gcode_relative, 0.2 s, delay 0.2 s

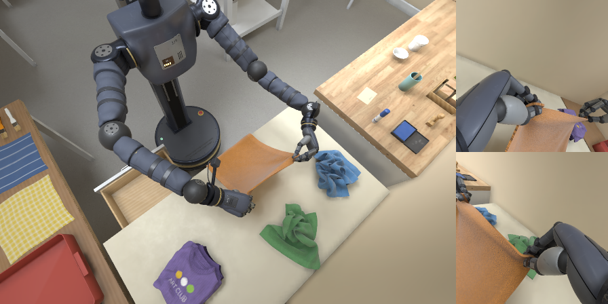R 771 -129 1051, 11 43 -90, 87 40 29, 0, tips 15 40 126, 22 54 127, 3 49 125, -13 47 122, -28 49 109. L 772 126 1047, 3 -98 -17, -100 -3 0, 0, tips 18 -40 125, 22 -52 126, 3 -46 124, -13 -47 121, -27 -49 109. Base. Camera 831 -289 1839, -29 26 -92, 63 77 2

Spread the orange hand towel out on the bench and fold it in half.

T1 G91 G1 X2.0 Y-1.0 Z2.4 A0.0 B-0.2 C0.0 S0.0
T2 G91 G1 X1.8 Y0.4 Z2.7
